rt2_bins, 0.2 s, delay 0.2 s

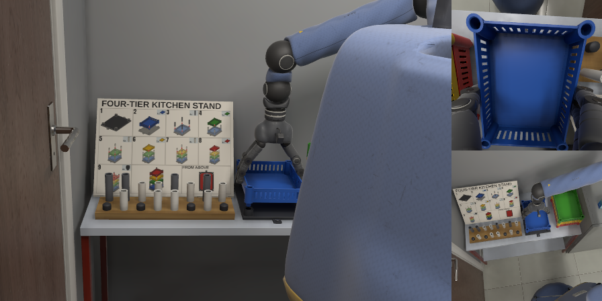R 719 -180 83, 0 0 -100, 41 91 0, 152, tips 0 -94 175, 15 92 177, -15 92 177. Camera -477 667 641, 82 -47 -31, -48 -87 5

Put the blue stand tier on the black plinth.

0 128 128 125 128 128 128 6 128 128 128 128 128 128 128 128 128
